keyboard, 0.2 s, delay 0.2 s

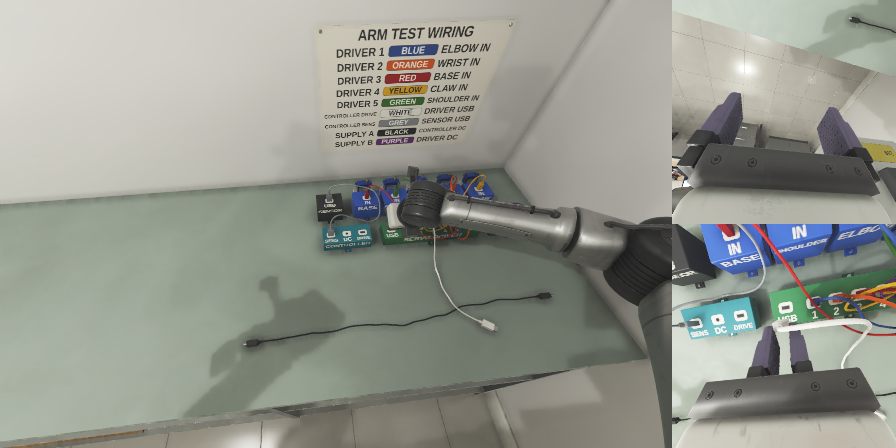R 162 530 422, -5 89 46, 99 0 10, 16. L -386 253 10, 0 100 0, 98 0 17, 94. Base. Head -10 52. Camera 1471, 0 79 62, 100 0 0

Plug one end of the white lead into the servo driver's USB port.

R> f5 w3 x16
